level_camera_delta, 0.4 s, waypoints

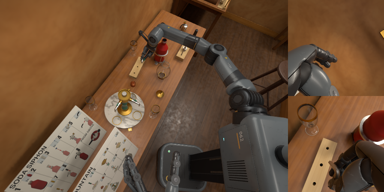R 77 844 709, -44 82 -36, 43 55 72, 4, tips 17 37 123, 24 57 125, 6 58 125, -14 42 56. L 63 396 23, -10 -7 99, 99 2 11, 96, tips 17 13 122, 29 -106 123, 6 -107 125, -18 -107 121. Base. Camera 1012, 9 90 44, 99 -10 0

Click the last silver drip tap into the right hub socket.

R488477422460530488496t503523490i499487495m500487494r500500500 L500500500 B500500500
